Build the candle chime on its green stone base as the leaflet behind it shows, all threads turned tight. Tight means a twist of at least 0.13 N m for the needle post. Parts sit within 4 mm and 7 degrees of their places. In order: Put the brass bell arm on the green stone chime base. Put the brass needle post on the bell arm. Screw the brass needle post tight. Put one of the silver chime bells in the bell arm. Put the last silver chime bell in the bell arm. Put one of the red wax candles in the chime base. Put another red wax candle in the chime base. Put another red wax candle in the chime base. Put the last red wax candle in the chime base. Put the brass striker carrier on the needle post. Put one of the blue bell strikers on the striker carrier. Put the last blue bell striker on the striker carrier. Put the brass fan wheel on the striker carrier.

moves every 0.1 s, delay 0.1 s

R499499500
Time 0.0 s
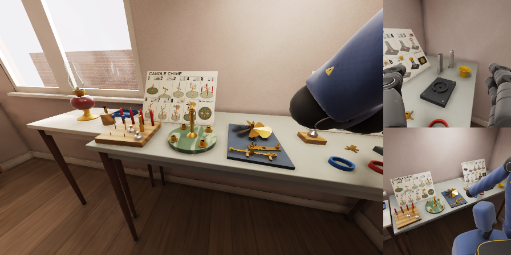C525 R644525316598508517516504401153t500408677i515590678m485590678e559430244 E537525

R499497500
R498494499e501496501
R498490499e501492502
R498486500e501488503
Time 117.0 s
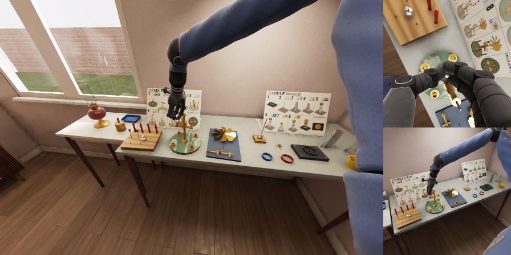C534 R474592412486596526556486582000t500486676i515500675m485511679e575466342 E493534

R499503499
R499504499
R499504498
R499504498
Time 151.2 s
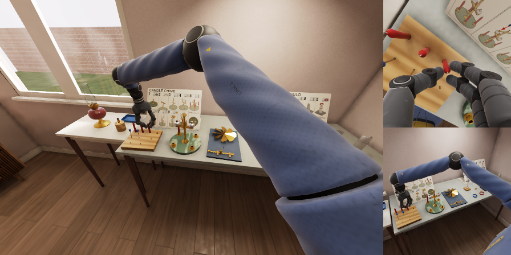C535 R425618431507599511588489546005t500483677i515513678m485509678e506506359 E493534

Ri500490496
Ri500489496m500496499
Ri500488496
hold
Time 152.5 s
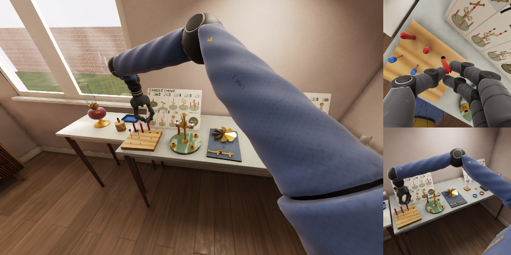C535 R425605431507599511588489546000t500487675i515513678m485502675e506500356 E493534

R506451502500504500500
R509448503499505500500e490479484
R512447504499506500500t500509497i500487495e488474479
R514448505500506500500e489477480
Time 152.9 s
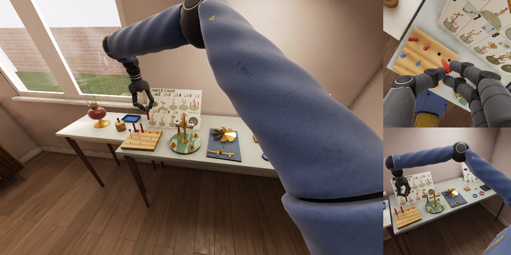C535 R428584432507599510591489540000t500487675i515513678m485502675e505489351 E493534

R517449506500506500500e490479481
R521451507500506499500e489481480
R524451507500506499500e490483482
R526454506500506500500e492483483
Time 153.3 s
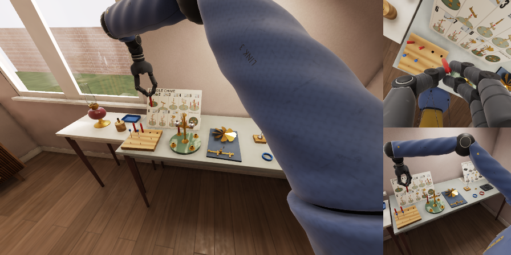C534 R437562435508599509594489531000t500487676i515513678m485502675e503477342 E493534

R530456506500507500500e495484484
R534459505500507499500e498485485
R538462503500507499500e505484488
R542467500500507499500e512486493
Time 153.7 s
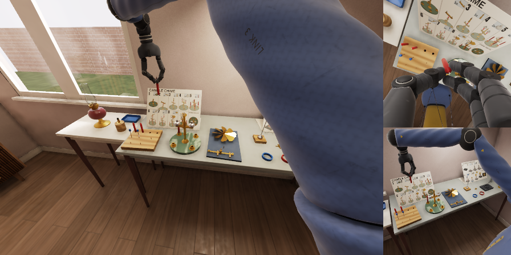C534 R451544438509599508597490522000t500487676i515513678m485502675e504468334 E493534

R546475496500507499500e524485495
R549484491499507500500e535481495
R550497486499507500500
R548509482500507499500
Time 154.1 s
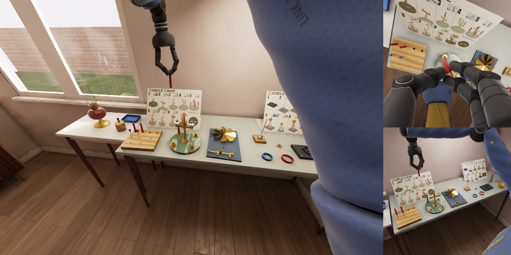C534 R471535436509599507599490511000t500487676i515513678m485502675e517458330 E493534

R542522481500507499500
R536531481499507499500
R530538482499507499500
R525542483500507500500
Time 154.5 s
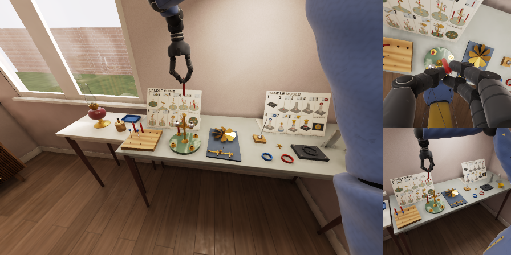C534 R489546428511599506599489501000t500487676i515513678m485502675e543453331 E493534

R521545485500507500500
R518546487499506500500
R514548489499506500500e529526523
R512549491500506500500e526529524
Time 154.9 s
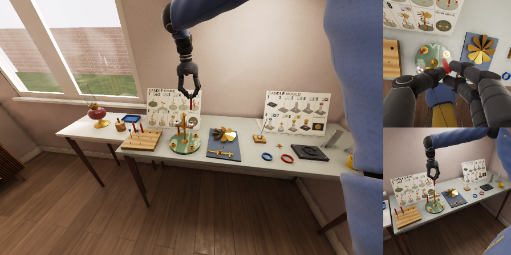C534 R498567422511599505599489491000t500487676i515513678m485502675e561458337 E493534

R511550493500506500500e520528522
R509550493500505500500i500486494m500498499
R506547494500505500500
R505542496500504500500
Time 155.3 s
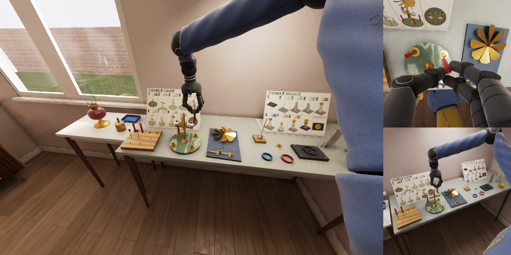C535 R502589419512599504598489483000t500487676i515513678m485502675e570470346 E493534

R504535497500503500500
R502527497
R501518498
R501511499501500500500
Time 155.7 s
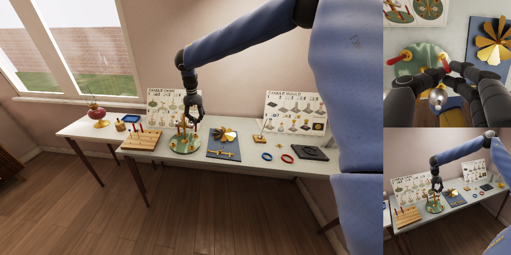C535 R504604419512599503597489479000t500487676i515512678m485502675e573478352 E493534

R500504499
R499500499
hold
hold
hold
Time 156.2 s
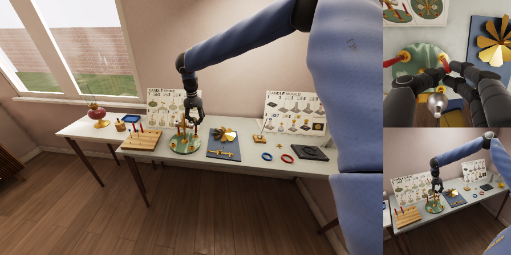C535 R504606419512599504597489479000t500487676i515512678m485502675e574480353 E493534

hold
R499501498
R498503498500500499500
R498504498
R498504499500500499500
R499504499e494503503
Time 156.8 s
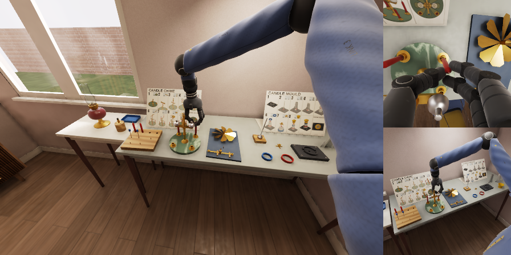C535 R504608419513599504597488479000t500487676i515512678m485502675e573481354 E493534

R499504499
R499504498500500500500
R499505498
R499504499
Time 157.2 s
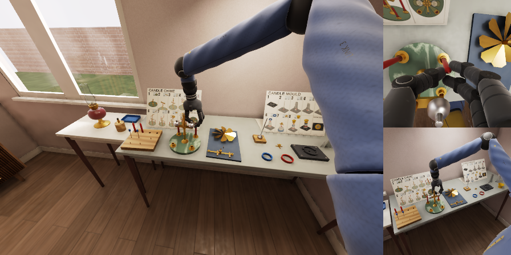C534 R504610419513599503597488479000t500487676i515512678m485502675e572482354 E493534

R499504499
R499504499
R499503499
hold
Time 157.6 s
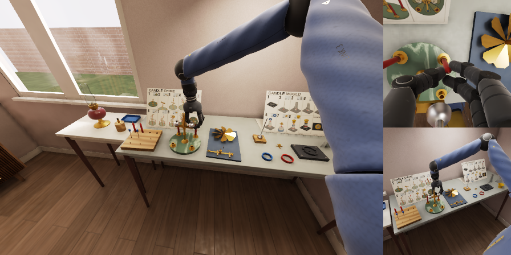C535 R504613419513599503597488479000t500487676i515512678m485502675e572483355 E493534

hold
Rt500506498i500488495m500499500
Rt500502499i500495498
Rt500499500i500501500m500501500
Rt500498500i500502500m500502500
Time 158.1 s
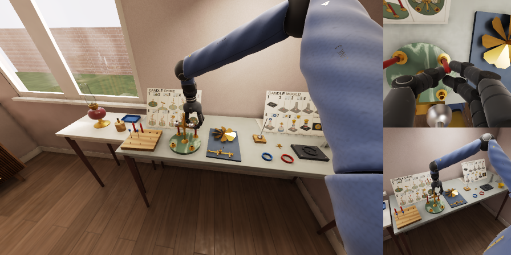C534 R504613419513599503597488479000t500486676i515513678m485501675e572483356 E493534

Rt500497500i500503500m500504500
Rt500496500i500504500m500505500
Rt500490500i500509500m500515502
Rt500493500i500507500m500516503
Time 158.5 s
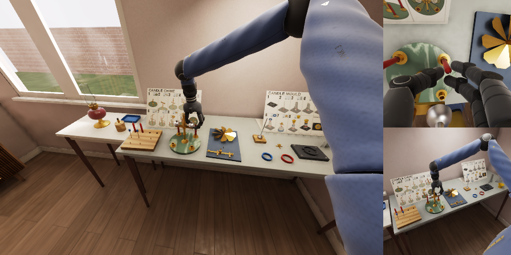C535 R504613419513599503597488479007t500482676i515517678m485505675e572483356 E493534

Rm500514503
hold
R500498499m500504501
R500492499
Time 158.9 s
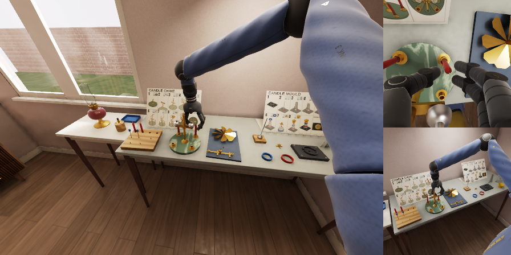C535 R504613419513599503597488479023t500476676i515523678m485521678e572483356 E493534

R498485499
R490480505501504501500
R481480511503510502500
R473483516505519504500
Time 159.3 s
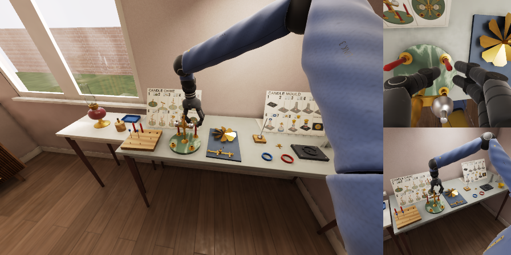C534 R501607421512599504596489474024t500476676i515523678m485522678e571481355 E493534

R468486519507528506500
R465488520507533508500
R464490518507534510500e493516510
R465492515507534511500e495516510
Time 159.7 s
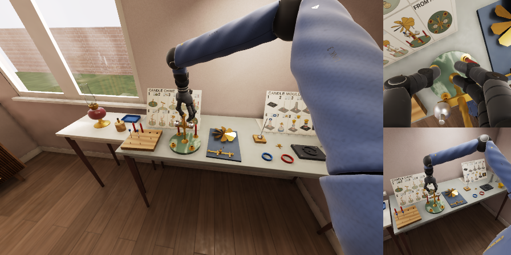C535 R487602429505599509577502436024t500476676i515523678m485522678e567485357 E493534

R465493513507534511500
R465494511505534511500
R465495509504535512500
R465496507504535513500
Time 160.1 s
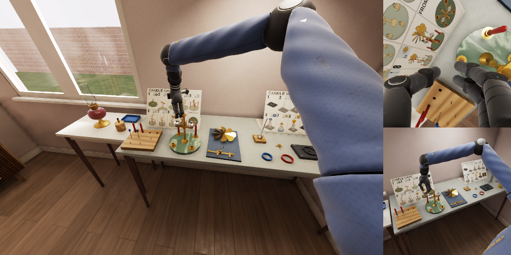C535 R472599436496599517532517407024t500476676i515523678m485522678e564492361 E493534

R465496505503534514500e496520510
R465497503502533515500e496519509
R464498501501533515500
R464499499500533516500
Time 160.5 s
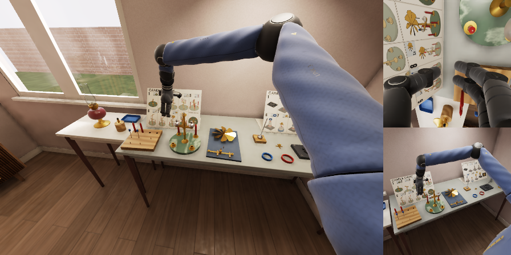C535 R457598439486596524478521405024t500476676i515523678m485522678e562499365 E493534

R464500497499533516500
R464501496499533517500
R463501495498532517500e491523509
R462503493497532518500e488524509
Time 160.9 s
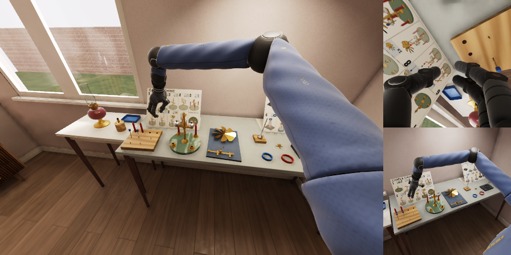C535 R441598438477592532431508428024t500476676i515523678m485522678e559509369 E493534

R460504492496531519500e488526509
R460507492495530519500
R462509492495528518500
R466512492496524516500
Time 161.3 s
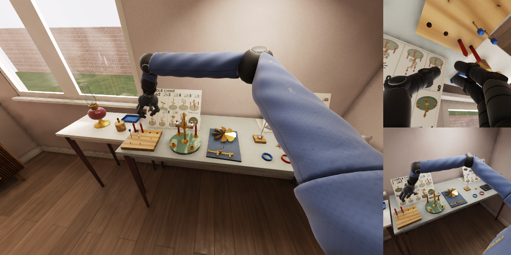C535 R423601436469587538407481468024t500476676i515523678m485522678e553519373 E493534

R471513494496519514500
R478512496498512509500
R486510498
R493505499
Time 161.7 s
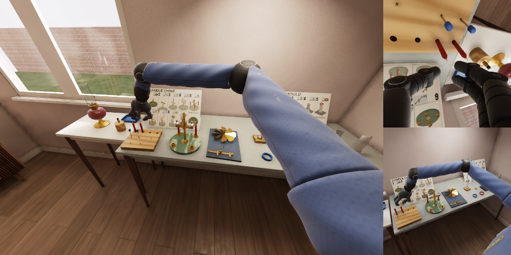C535 R412606435464583542407464492024t500476676i515523678m485522678e548529375 E493534

hold
R499499499500500501500
Re500500500
hold
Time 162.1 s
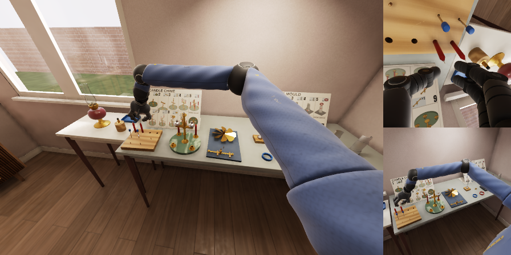C535 R411607435464583542407463492024t500476676i515523678m485522678e547531375 E493534

hold
R500506498
R500512498
R499516499
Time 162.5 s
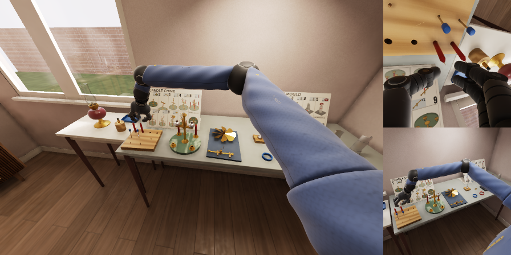C535 R411609435464583542407463492024t500476676i515523678m485522678e547530375 E493534

R499515499
R499513499
R500510499
R500506498
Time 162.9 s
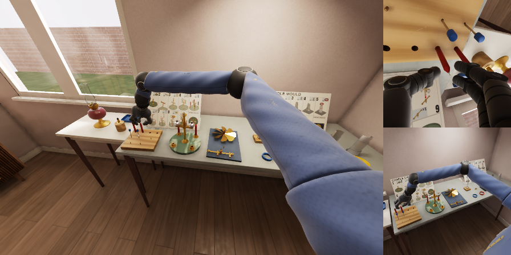C535 R411616435464583542407463492024t500476676i515523678m485522678e547535376 E493534

hold
hold
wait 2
R498499500t500503500i500495500m500496500
R498499501t500504500i500494500m500495500
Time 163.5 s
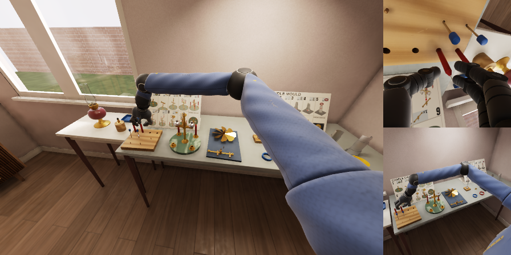C535 R411617435464583542407463492024t500476676i515523678m485522678e547536376 E493534

Rt500504500m500495500
Rt500504501i500494500m500495500
Rt500504501i500494500m500495500
R499498499t500505500i500494500m500495500
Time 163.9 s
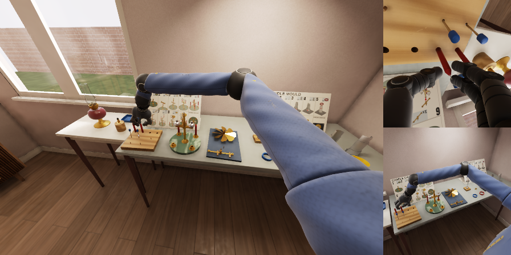C535 R411617435464583542407463492014t500480676i515517678m485517678e547536376 E493534

Rt500506500i500494500m500495500
Rt500501500i500499500m500495500
Ri500499499m500495500
Rt500504498i500495498m500499499
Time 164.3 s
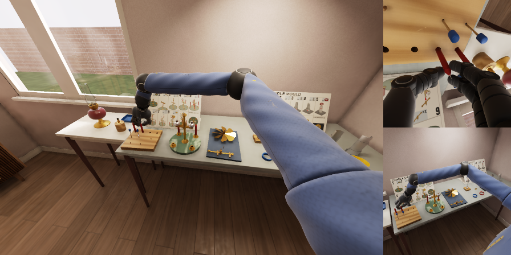C535 R411617435464583542407463492006t500484677i515513679m485511678e547536376 E493534

Rt500510496i500492497m500496498
Rt500514495i500489496m500494497
Rt500514494i500488495m500493497
Rt500512495i500487495
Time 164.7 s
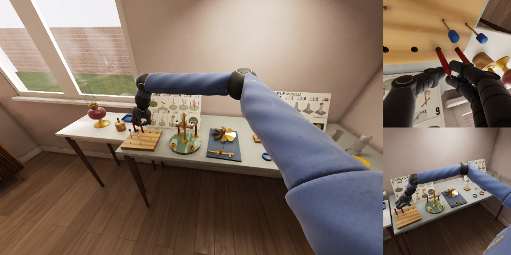C535 R411617435464583542407463492001t500486676i515513679m485507677e547536376 E493534

Ri500486494
hold
hold
R499495499
R499490499
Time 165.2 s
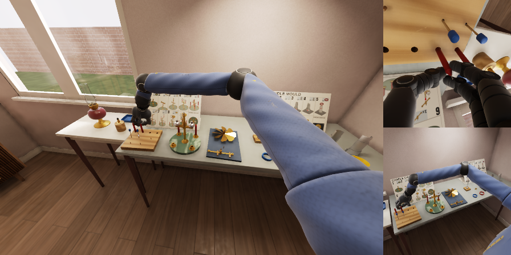C535 R411617435464583542407463492000t500488676i515513679m485503675e547536376 E493534

R499486499
R500484498500500499500
R504481496e502488498
R510478493e509486498
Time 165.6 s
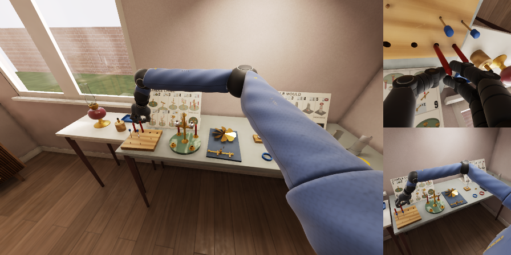C535 R411611435464583542407464492000t500488676i515513679m485503675e547533376 E493534

R521478486500501500500e522487498
R532482480500503500500
R539485475500504500500
R542489472499504499500
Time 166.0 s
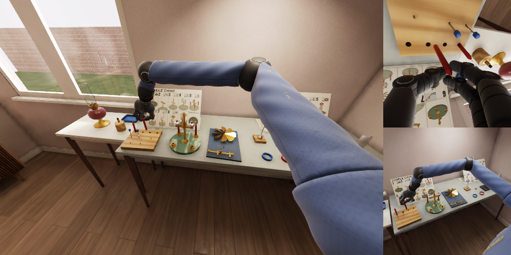C535 R422603428465583544407463494000t500488676i515513679m485503675e556527374 E493534

R544493471499504499500
R544495472499504499500e539494494
R544496472499504499500e538494493
R544498471499504499500e538492491
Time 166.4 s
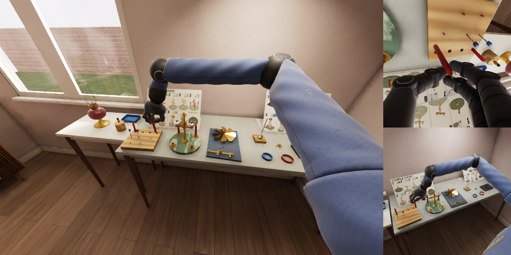C535 R442600416467583546407463500000t500488676i515513679m485503675e574524372 E493534

R544502471499504499500e536480487
R542504473500504499500e534480486
R536505476499504499500
R530509480499503499500
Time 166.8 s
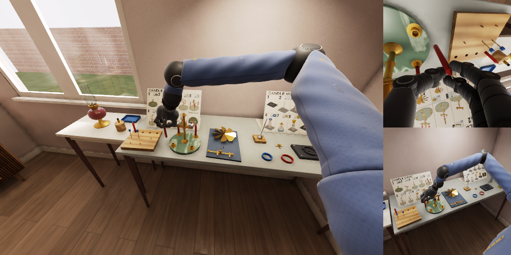C534 R461601404470583548407463506000t500488676i515513679m485503675e589517367 E493534

R521510487
R513509491
R506505494
hold
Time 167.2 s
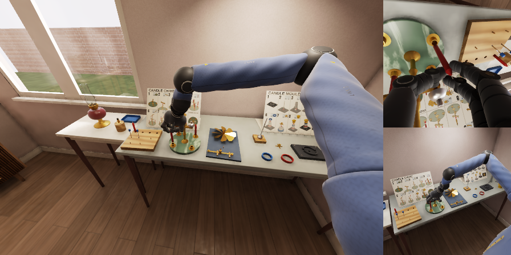C534 R469605399471583548407464507000t500488676i515513679m485503675e598518365 E493534

hold
hold
hold
hold
R500501500499500502500
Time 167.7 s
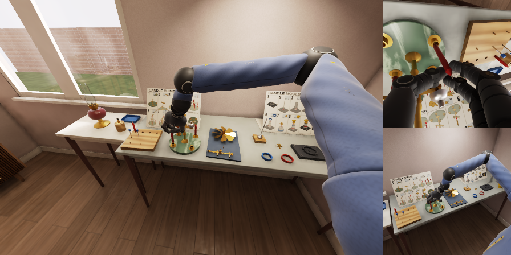C534 R469606399472583548407464508000t500488676i515513679m485503675e598519365 E493534

R500503501498500503500
R501504501498500503500
R501503500498500503500
R500504499
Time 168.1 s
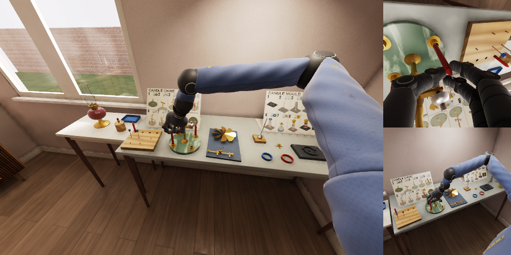C534 R470607399469583546408461509000t500488676i515513679m485503675e601522365 E493534

R499504499
R498504499t500510496i500485494
R499504499
R500504499
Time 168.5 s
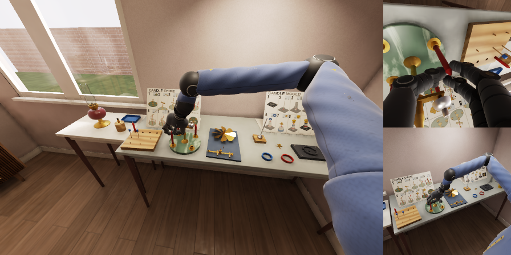C534 R470610399468583545409460509000t500488676i515513679m485503675e603524365 E493534

R500504499
R499504499e502503500
R499504499
hold
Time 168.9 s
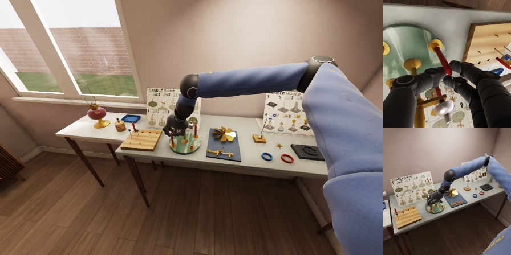C534 R470612400468583545409460509000t500487676i515513679m485503675e603525365 E493534

hold
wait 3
R498499499
hold
hold
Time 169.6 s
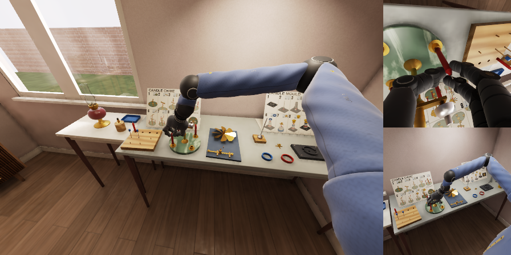C534 R470612400468583545409460509000t500487676i515513679m485503675e602525365 E493534

hold
Rt500506498i500491497
Rt500501500i500499500m500499500
Rt500499500i500501500m500502500
Rt500497499i500502499m500503500
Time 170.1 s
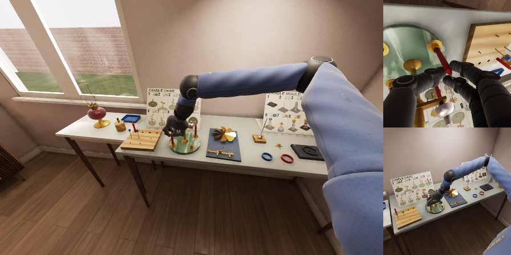C534 R470612400468583545409460509000t500487677i515514679m485502675e602525365 E493534

Rt500496499i500503499m500505500
Rt500492500i500506499m500511501
Rt500490500i500509499m500515502
Rt500493501i500506500m500514503
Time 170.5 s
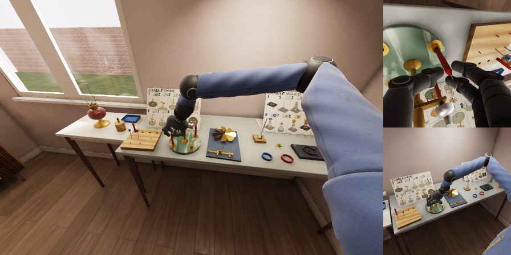C534 R470613400468583545409460509011t500481676i515518678m485510675e602525365 E493534

Rt500497500
Rm500505501
R499495498
R499488498
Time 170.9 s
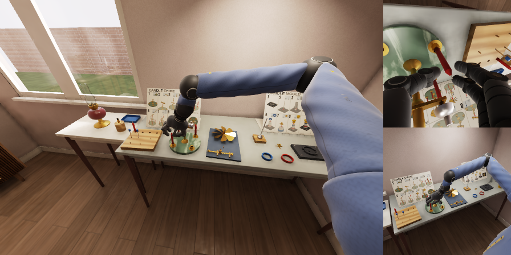C534 R470612399468583545409460509024t500476676i515523678m485521678e602525365 E493534

R495483501
R486482506
R474484512
R464488517501500499500e466492509
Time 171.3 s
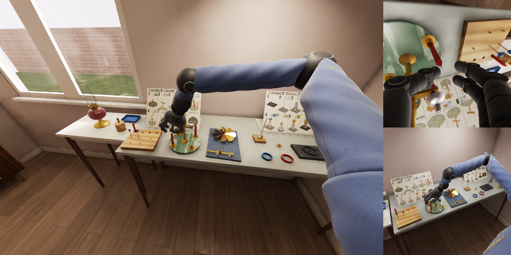C534 R465606402468583545409460509024t500476676i515523678m485522678e600522365 E493534

R458491519e459493510
R455494520501501499500e457496510
R455496521
R455497521501500499500
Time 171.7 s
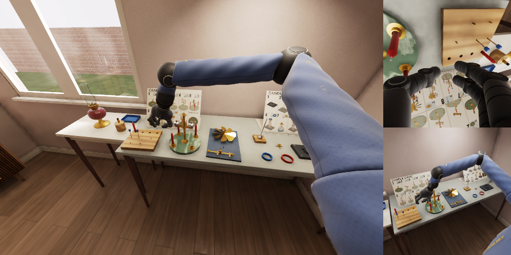C534 R448603411469584545408461509024t500476676i515523678m485522678e582519369 E493534

R454498521
R454500521502500500500e454503505
R454501521502500499500
R455501521
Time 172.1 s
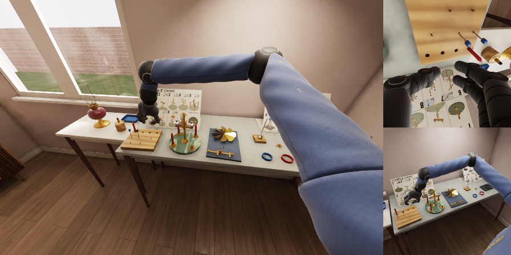C535 R428603421471584546408463509024t500476676i515523678m485522678e561519372 E493534

R456503521502500500500
R457503521502500500500e454507499
R461503519
R466503515502500500500
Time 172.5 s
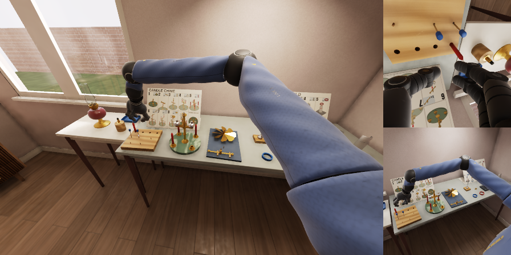C535 R409605431472584546407464509024t500476676i515523678m485522678e541521372 E493534

R474503512
R481503509
R488503505
R494501501501500500500
